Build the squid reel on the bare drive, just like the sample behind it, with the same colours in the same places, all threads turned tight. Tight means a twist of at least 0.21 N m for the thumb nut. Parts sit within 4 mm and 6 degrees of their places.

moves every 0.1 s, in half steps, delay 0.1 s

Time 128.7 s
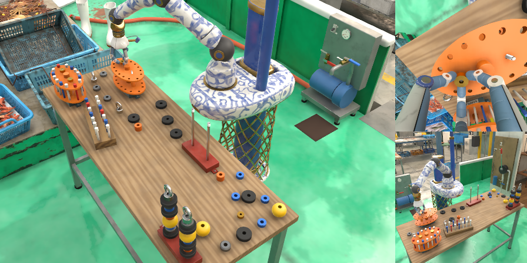C542 R406793715500600500454500411022t500482646i517509646m484510646e465690678

R499498502500616500500e484512467
R499498502500616500500
R499498502500614500500
R499498502500614500500
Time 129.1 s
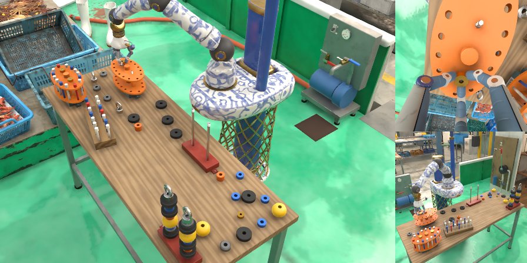C542 R406793715500600500403500474022t500481646i517509646m484510646e462692671

R499498502500614500500
R499498502500616500500
R499498502500616500500
R499498502500614500500
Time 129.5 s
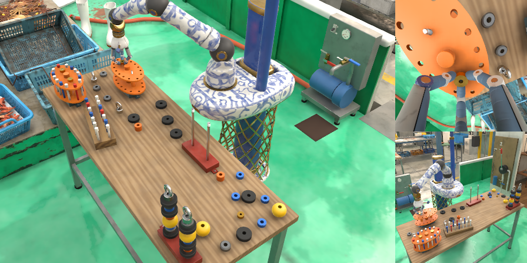C542 R406793715500600500416500554022t500481646i517508646m484509646e460694666

R499498502502614501500e485520470
R501498503500616500500
R500498500500616500500
R500498500500614500500
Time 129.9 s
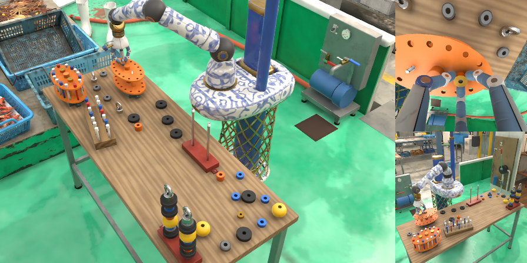C542 R406793715500600500483500599022t500480646i516508646m483509646e457698660

R500498500502614501500
R500498500502616501500e487522475
R499498502500616500500
R499498502499614502500
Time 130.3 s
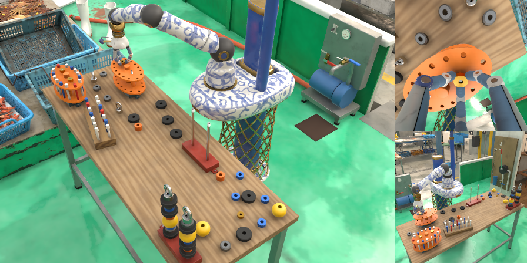C542 R406793715501600500561499579022t500481646i516509646m483509646e454702656

R500496500501614503500e490524478
R500498500502616501500
R500498500500608500500t500508497i491495495m509493495
R500498500500568500500t500502499i497498498m503497498
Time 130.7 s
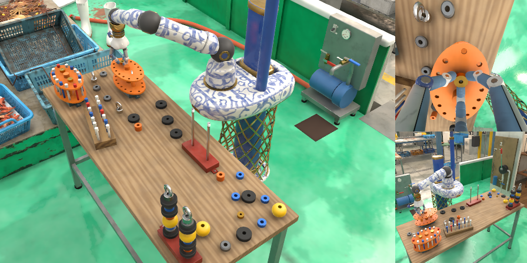C542 R406793715500600500600500508022t500481646i516509646m483510646e452708652

Rt500499500i500500499m499500500
R500498500500502500500t500498500i501500500m499500500
R500498500500490500500t500498500i501501500m498500500
R500498500500452500500t500498500
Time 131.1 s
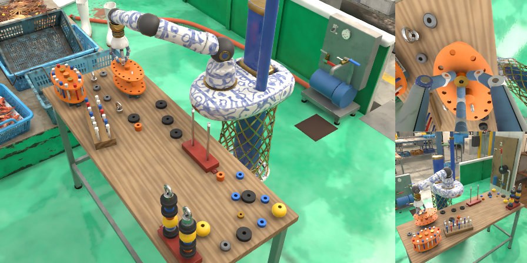C542 R406793715501600500598499479025t500480646i518510646m481511646e451709651

R500496500500412500500t500499500
R502494501500390500500e509476515
R502496501500386500500
R500496500501386498500
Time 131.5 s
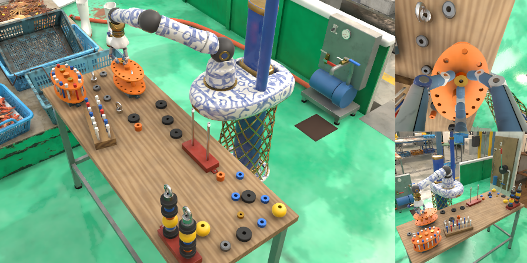C542 R406792715500600500595500531028t500478646i518511646m480510646e453705653

R499496502501386498500t500499500i501500500
R500496500500386500500m500501500e512478518
R500498500500384500500
R500498500501384498500
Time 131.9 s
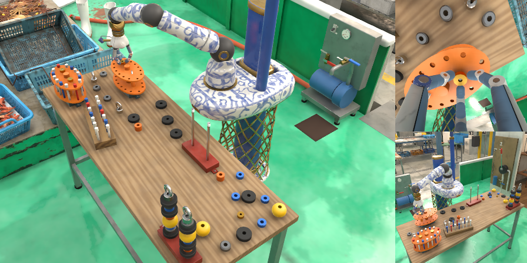C542 R406792715500600500542500591029t500477646i519511646m480511646e455700657

R500498500501386498500i501501500
R502500501498386499500t500499500
R502500501498386499500
R500498500500386500500e511486520
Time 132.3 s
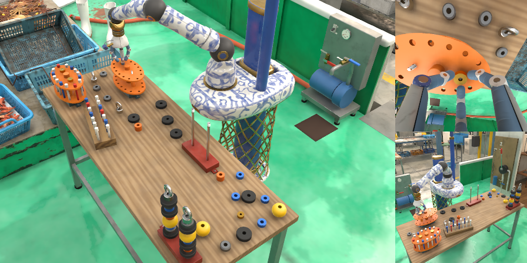C542 R406792715500600500461500592030t500477646i520512646m480511646e458696662

R499498497500386500500
R501500498500386500500
R499500502500386500500
R500500500501386498500
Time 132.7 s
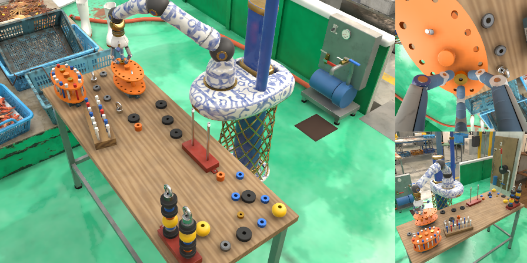C542 R406791715500600500406500534031t500476646i520512646m480511646e461693667

R500498500501386498500
R500500500500386500500
R502500501500386500500
R503500499500386500500
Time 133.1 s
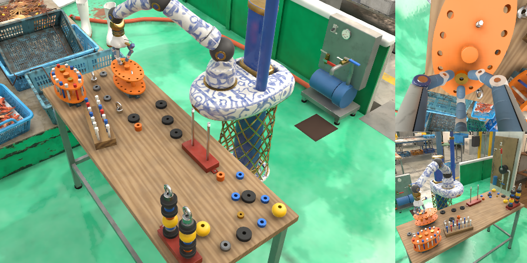C542 R406792715500600500411500454031t500476646i520512646m480511646e463691673

R501500498500386500500e510494524
R500500500500386500500
R500502500500386500500
R500502500500386500500
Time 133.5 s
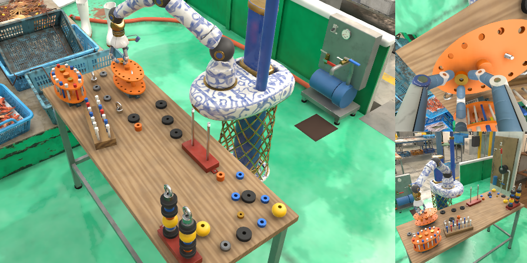C542 R406792715500600500473500404031t500476646i520512646m480511646e466689678

R500502500500386500500
R500504500500384500500
R500504500500392500500t500502500i498499500m502499500
R500502500500430500500t500504500i496498500m504498500
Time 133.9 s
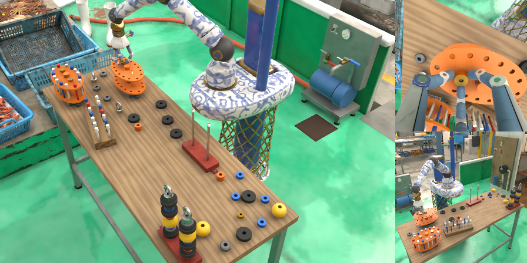C542 R406792715501600500553500415031t500476646i520512646m480511646e469689685

R500500500500472500500
R501500498t500504500i496497500m500501500
Rt500504500i501500500
Rt500502499i496498498m505498498
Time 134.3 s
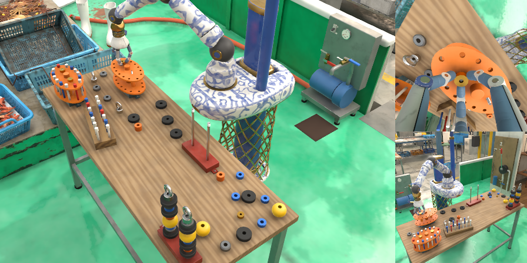C542 R406793715501600500577500436025t500480647i517510647m481510647e470689687

Rt500505497i492495496m509495496
R500500500500508500500t500504498i493496497m507496497
R500500500500546500500t500505498i493496497m507496497
R500500500500588500500t500506498i492495496m508495497
R500500500500610500500t500507497i490495495m509494496
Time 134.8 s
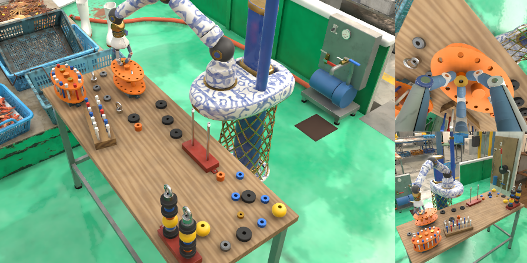C542 R406793715501600500568500427023t500481646i517509646m483510646e469689686

R500498500500614500500t500508496i488495494m510493495
R500498500500616500500t500509496i487494494m511492494
R500500500500616500500i486494494m512492494
R499498502500614500500t500509496
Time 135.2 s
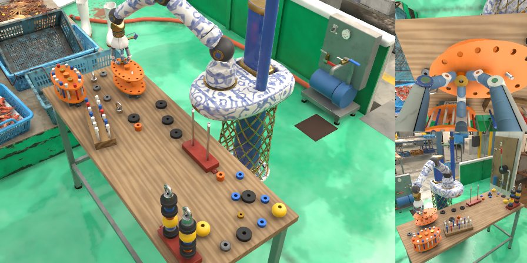C542 R406793715500600500494500400022t500481646i517509646m484510646e467689681

R499498502500614500500
R499498502500616500500i486493493
R500498500500616500500
R499498502500616500500e484512467
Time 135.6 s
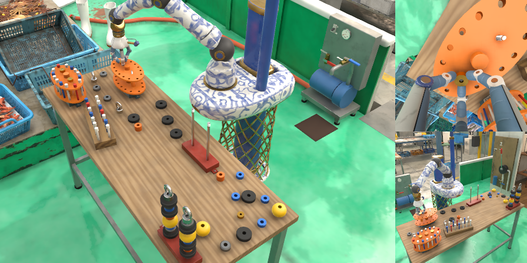C542 R406793715500600500422500437022t500481646i517509646m484510646e464690675

R499498502500614500500m510491494
R499498502500614500500
R499498502500616500500
R500498500500616500500
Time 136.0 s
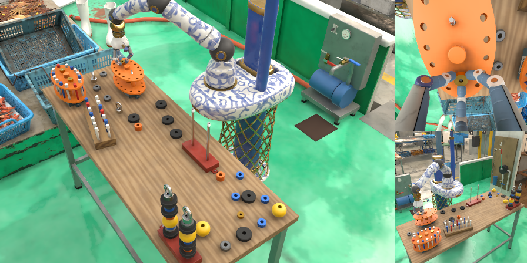C542 R406793715500600500401500515022t500481646i517508646m484510646e461693669

R500498500500614500500
R501498503500614500500i486495493
R501498503502616501500
R500498500502616501500e485520470
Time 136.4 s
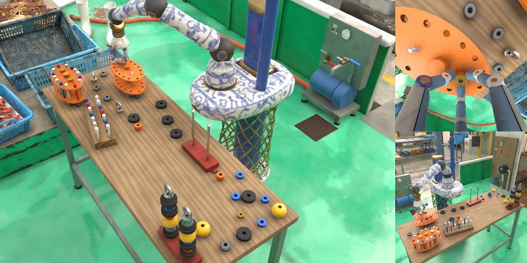C542 R406793715500600500444501583022t500480646i517508646m484509646e458696664

R500498500500614500500
R500498500500614500500
R499498502500616500500
R500498500502616501500
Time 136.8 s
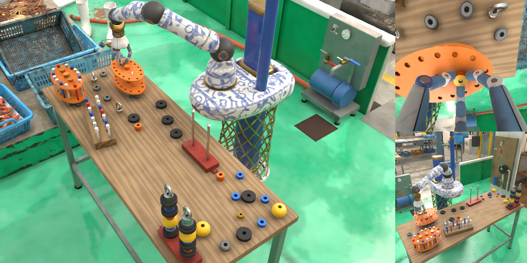C542 R406793715501600500524500597022t500480646i516509646m483509646e456700659

R500498500501616503500e487524475
R500498500499614502500i489494494m513493494
R500498500500614500500
R500498500500614500500
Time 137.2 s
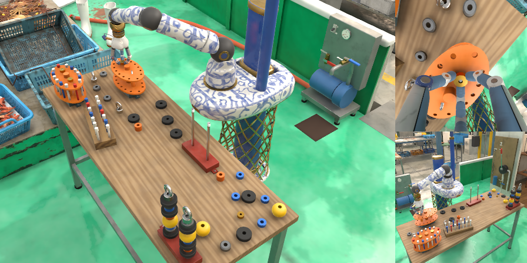C542 R406793715500600500588500548022t500481646i515509646m482509646e453704654

R500498500502608501500t500507497i491495496m509494496
R500498500502568501500t500502499i497498499m503497499
R499498502500526500500t500499500i500501500m499500500
Rt500498500i501501500m499500500
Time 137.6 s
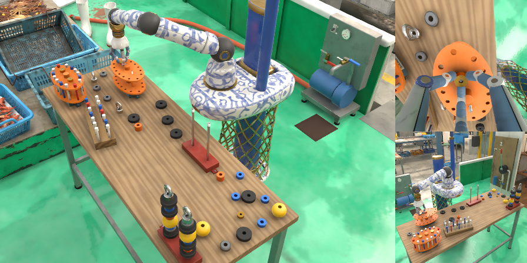C542 R406793715500600500598500480023t500481646i517510646m483510646e452708651

R500498500500490500500t500498500i501501499m498500499
R500498500500452500500t500498500m499500499e502496501
R500498500500410500500t500499500
R500496500500390500500
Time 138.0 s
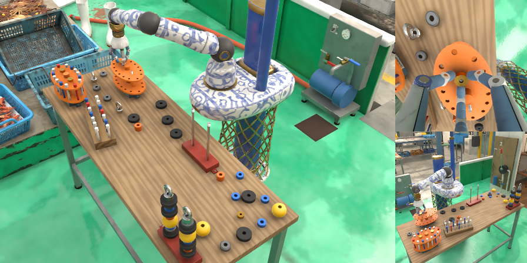C542 R406793715500600500600500492027t500478646i518511646m480511646e452708652

R502494501501386498500
R500494500501386498500
R500496500500386500500t500499500i502501500
R500498500500384500500
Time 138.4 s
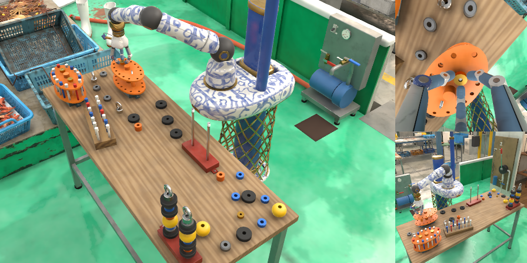C542 R406792715501600500575499566028t500478646i518511646m480511646e454703655

R502498501500384500500i502501501e511482520
R500498500501386498500t500499501m500501501
R501498498501386498500
R500498500500386500500
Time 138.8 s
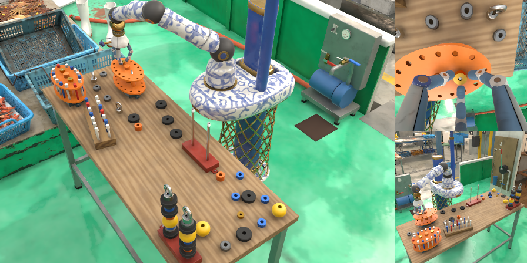C542 R406792715500600500502500600030t500477646i520512646m480511646e457698659

R500500500498386499500
R500500500498386499500
R500500500500386500500
R500500500500386500500
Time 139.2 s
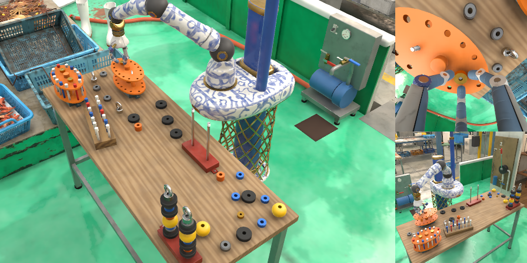C542 R406792715500600500428500569031t500476647i520512647m480512647e460694665

R500500500501386498500e508490521
R500498500500386500500
R501498498500386500500
R502500501500386500500
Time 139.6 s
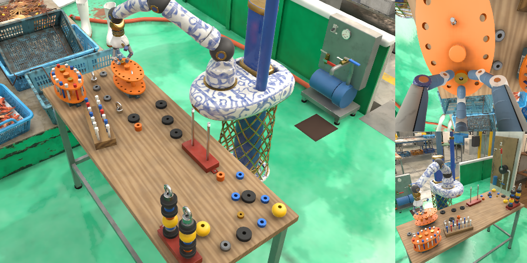C542 R406791715500600500400500494031t500476647i520512647m480512647e462691670

R500500500500386500500
R498500499500386500500
R500500500500384500500
R501502498500384500500e510498522
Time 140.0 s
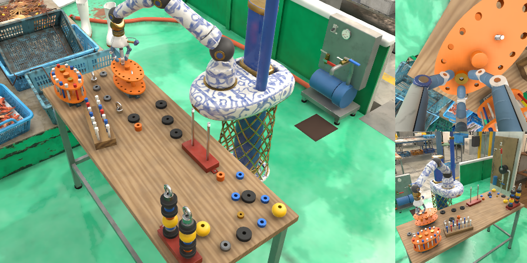C542 R406791715500600500437500423031t500476647i520512647m480512647e465690676

R501502498500386500500
R501502498500386500500
R502502501500386500500
R502504501500386500500
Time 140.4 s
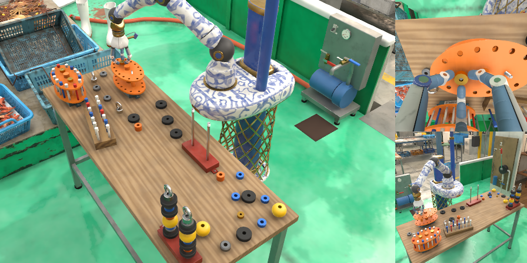C542 R406792715500600500515500401031t500476647i520512647m480512647e468689682

R500504500500394500500t500503500i498498500m503498500
R500502500500430500500t500506500i496497500m505497500
R500500500499472502500i496497500m505497500
Rt500506500i495498500m501499500
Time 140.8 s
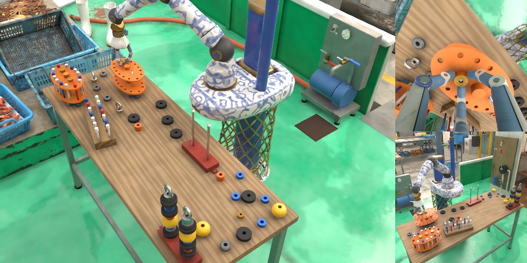C542 R406793715501600500575500434027t500479647i519511647m482511647e470689687

R500500500500500500500t500503499i498499499m504498498
Rt500507496i493496496m509495495
Rt500510494i488493493m514492492
R500500500500508500500t500509496i490494495m511493495
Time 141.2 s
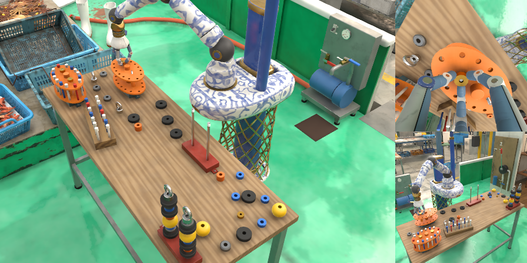C542 R406793715500600500577500436023t500481647i517510647m483510647e470689687

R500498500500546500500t500508497
R500498500500588500500
R500498500500610500500t500509496m511493494
R500498500500616500500t500510496i488494495m512492494
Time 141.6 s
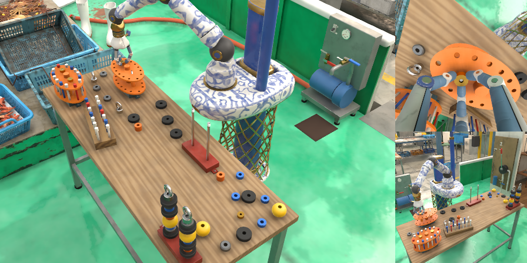C542 R406793715500600500553500415022t500481647i517509646m484510647e469689685

R500498500500616500500t500511495i487493493m513491493
R500498500500614500500i486493493e484504465
R500498500500614500500t500511495
R500498500500616500500m513490493
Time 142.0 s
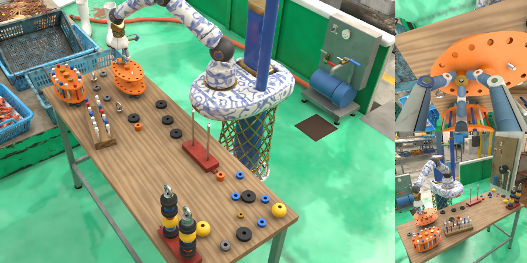C542 R406793715500600500474500404022t500482647i517509646m484510647e466690679

R500498500500616500500
R500498500500616500500
R499498502500614500500
R499498502500614500500
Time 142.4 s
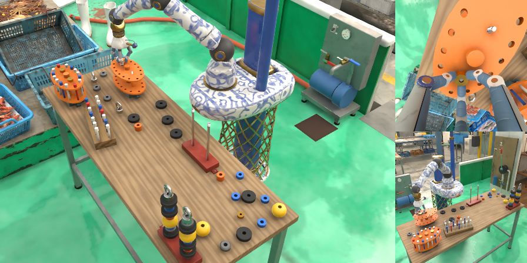C542 R406793715500600500411500455022t500481647i517509646m484510647e463691673

R499498502500614500500
R500498500500614500500i485495493m512490493
R500498500500616500500e483516469
R499498502500616500500
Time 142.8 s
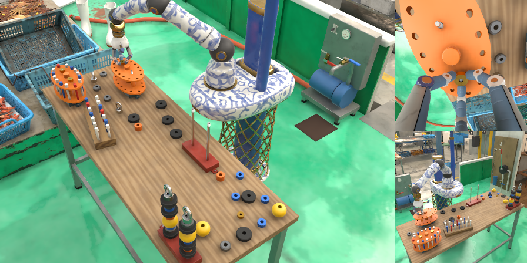C542 R406793715500600500406500535022t500481647i517509646m484510646e461693668

R499498502500614500500
R499498502502614501500
R499498502502616501500
R499498502501616503500
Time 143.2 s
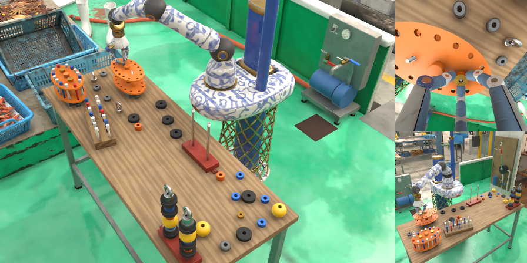C542 R406793715501600500462500593022t500481647i517509646m484509647e457697662

R499498502499614502500e487520475
R501498503500614500500
R500498500500616500500
R500498500502616501500
